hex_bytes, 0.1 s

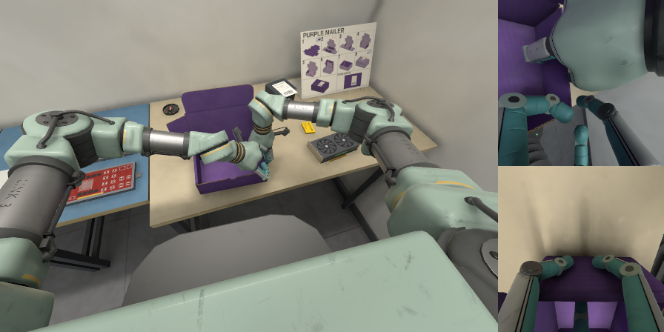R 45 591 452, 0 100 0, -27 0 -96, 30, tips 0 -22 145, 21 17 147, -17 10 150. L 61 520 379, 62 71 34, 48 -68 55, 10, tips 0 0 147, 16 -10 109, -17 -9 108. Base. Head -13 55. Camera 628, 0 82 57, 100 0 0

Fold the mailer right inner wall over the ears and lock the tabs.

800800800800800800E3C8007D68258008008008008008008077FF7FF800800800EE3800800800800800800800800800800800800800800
